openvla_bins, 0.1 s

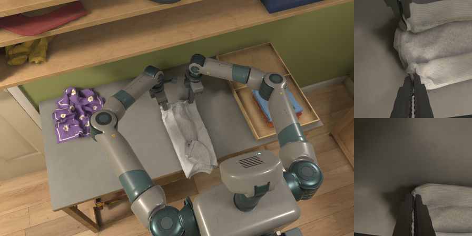R 69 -91 1587, -8 58 81, 30 79 -53, 5. L -61 -55 1569, 17 51 84, 29 79 -54, 5. Base. Camera 2191, -1 -49 -87

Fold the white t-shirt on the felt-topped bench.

129 127 119 140 124 129 0 129 127 119 140 124 130 0 128 128 128
